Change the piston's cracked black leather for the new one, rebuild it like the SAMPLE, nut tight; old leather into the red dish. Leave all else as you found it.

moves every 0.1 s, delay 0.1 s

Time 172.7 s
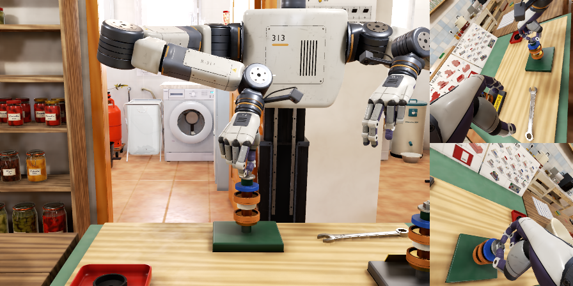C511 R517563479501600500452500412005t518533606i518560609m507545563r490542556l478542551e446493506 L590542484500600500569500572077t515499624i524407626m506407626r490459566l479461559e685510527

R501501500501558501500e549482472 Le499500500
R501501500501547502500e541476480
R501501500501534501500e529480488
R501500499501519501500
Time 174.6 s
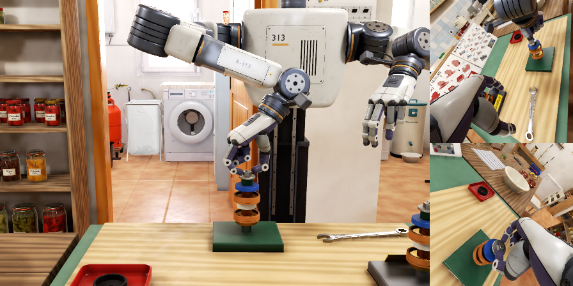C511 R517563479500600499403500475011t518529607i518564609m507545563r490542556l478542551e467486493 L590542484500600500569500572077t515499624i524407626m506407626r490459566l479461559e685510528

Rm500500506r500499504l500499503
R500500500501494500500t500501500m500500506r500497505l501498506
R500500500501483500500m500500506r500499506l500499504
R499500499500467500500m500499505l500500503
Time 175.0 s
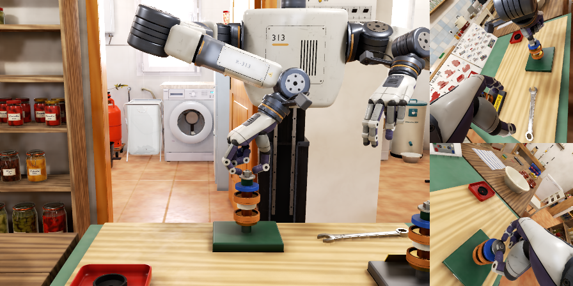C511 R517563479500600500404500472013t518528606i518566608m507545568r490541560l478541554e467486493 L590542484500600500569500572077t515499624i524407626m506407626r490459566l479461559e685510528

R499500499500453500500m500499504r500501503l500500502e479482511
R499500499500445500500r500500502
R499500499500441500500r500500502e462480524
R499500500500440500500l501500501
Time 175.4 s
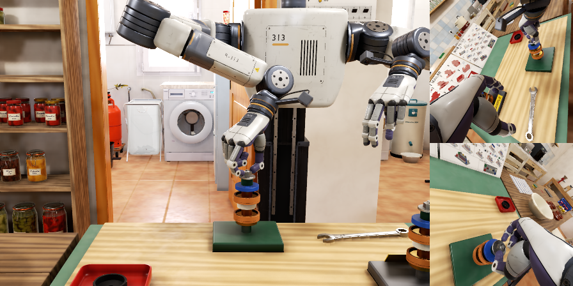C511 R517563479500600500434500425012t518528607i518566608m507544574r490540565l478540558e459480498 L590542484499600500569500572077t515499624i524407626m506407626r490459566l479461559e685510528

R499500499500441500500e447496539
R500500499500441499500
R500500498500441499500l500499501e462490539
R500499498500447499500
